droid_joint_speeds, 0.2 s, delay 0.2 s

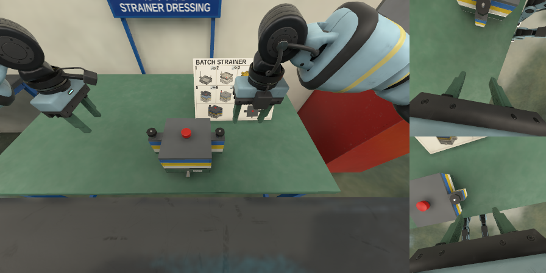R joints 113 35 -80 111 -84 100 77, 430 -128 271, 1 0 -100, 1 -100 0, 65. L joints 101 66 -69 112 92 -104 -45, 435 350 254, 1 0 -100, -100 1 -1, 54. Torso joints 461. Base. Head 0 54. Camera 152 0 568, 58 0 -81, 0 -100 0

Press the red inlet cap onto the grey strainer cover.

[-0.04, 0.39, 0.06, 0.16, 0.02, 0.04, -0.23, 0.41, 0.00, 0.00, 0.00, 0.00, 0.00, 0.00, 0.00, 0.51, 0.000, 0.000, 0.000, 0.00, 0.00, 0.00]
